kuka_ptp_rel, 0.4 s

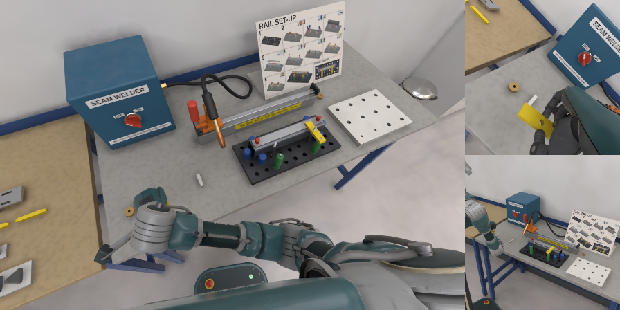R joints 17 4 -72 115 -10 -91 46, 312 180 99, 0 0 -100, 89 45 0, 10, tips 18 29 107, 18 63 108, 6 45 63, -10 42 56, -22 42 51. Torso joints 846. Base. Head -9 59. Camera 119 -11 701, 50 -8 -86, -15 -99 0

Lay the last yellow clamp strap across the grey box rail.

PTP_REL {A1 -1.41, A2 2.54, A3 5.76, A4 6.37, A5 -4.74, A6 -8.94, A7 5.83}
GRIP(0.0)
SET_torso({t1 -1.0})
